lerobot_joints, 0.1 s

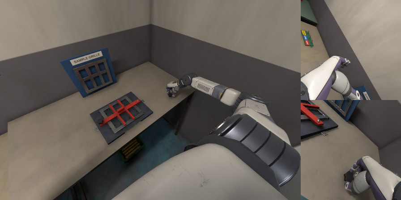R joints 6 66 -15 80 78 -42 -17, 515 -542 26, 0 0 -100, 99 14 0, 16, tips 15 25 124, 16 68 125, 7 44 72, -10 40 65, -21 39 58. L joints 44 26 -22 135 2 -97 130, 572 183 462, 85 -51 -10, -48 -85 20, 96, tips 15 12 123, 21 -106 124, 4 -106 125, -13 -107 122, -28 -104 102. Torso joints 785. Base. Head -37 48. Camera 113 -47 645, 54 -40 -74, -60 -80 0
{"right_j1.pos": 6.0, "right_j2.pos": 66.1, "right_j3.pos": -15.2, "right_j4.pos": 79.6, "right_j5.pos": 77.9, "right_j6.pos": -41.9, "right_j7.pos": -16.9, "right_grip.pos": 17, "right_thumb_x.pos": 15.3, "right_thumb_y.pos": 24.8, "right_thumb_z.pos": 123.8, "right_index_x.pos": 15.6, "right_index_y.pos": 67.6, "right_index_z.pos": 125.0, "right_middle_x.pos": 6.7, "right_middle_y.pos": 43.7, "right_middle_z.pos": 72.3, "right_ring_x.pos": -9.9, "right_ring_y.pos": 40.1, "right_ring_z.pos": 64.6, "right_little_x.pos": -21.4, "right_little_y.pos": 39.4, "right_little_z.pos": 58.3, "left_j1.pos": 44.0, "left_j2.pos": 25.5, "left_j3.pos": -22.2, "left_j4.pos": 135.1, "left_j5.pos": 1.6, "left_j6.pos": -97.0, "left_j7.pos": 129.6, "left_grip.pos": 100, "left_thumb_x.pos": 15.0, "left_thumb_y.pos": 12.0, "left_thumb_z.pos": 123.1, "left_index_x.pos": 21.1, "left_index_y.pos": -105.7, "left_index_z.pos": 124.2, "left_middle_x.pos": 4.0, "left_middle_y.pos": -106.2, "left_middle_z.pos": 125.3, "left_ring_x.pos": -12.6, "left_ring_y.pos": -106.9, "left_ring_z.pos": 121.5, "left_little_x.pos": -28.1, "left_little_y.pos": -104.4, "left_little_z.pos": 102.2, "t1.pos": 784.7, "forward.pos": 0.0, "left.pos": 0.0, "turn_left.pos": 0.0, "pan.pos": -36.7, "tilt.pos": 47.9}

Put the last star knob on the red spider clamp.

{"right_j1.pos": 5.9, "right_j2.pos": 66.3, "right_j3.pos": -15.1, "right_j4.pos": 79.8, "right_j5.pos": 78.0, "right_j6.pos": -42.0, "right_j7.pos": -16.7, "right_grip.pos": 0, "right_thumb_x.pos": 16.2, "right_thumb_y.pos": 40.2, "right_thumb_z.pos": 120.1, "right_index_x.pos": 17.5, "right_index_y.pos": 52.2, "right_index_z.pos": 121.0, "right_middle_x.pos": 6.6, "right_middle_y.pos": 43.7, "right_middle_z.pos": 69.4, "right_ring_x.pos": -9.9, "right_ring_y.pos": 40.1, "right_ring_z.pos": 61.7, "right_little_x.pos": -20.6, "right_little_y.pos": 40.1, "right_little_z.pos": 55.9, "left_j1.pos": 44.0, "left_j2.pos": 25.6, "left_j3.pos": -22.2, "left_j4.pos": 135.1, "left_j5.pos": 1.6, "left_j6.pos": -97.0, "left_j7.pos": 129.6, "left_grip.pos": 100, "left_thumb_x.pos": 15.0, "left_thumb_y.pos": 12.0, "left_thumb_z.pos": 123.1, "left_index_x.pos": 21.1, "left_index_y.pos": -105.6, "left_index_z.pos": 124.2, "left_middle_x.pos": 4.0, "left_middle_y.pos": -106.2, "left_middle_z.pos": 125.3, "left_ring_x.pos": -12.6, "left_ring_y.pos": -106.9, "left_ring_z.pos": 121.5, "left_little_x.pos": -28.1, "left_little_y.pos": -104.4, "left_little_z.pos": 102.2, "t1.pos": 784.7, "forward.pos": -0.2, "left.pos": 0.0, "turn_left.pos": 0.0, "pan.pos": -36.6, "tilt.pos": 47.9}
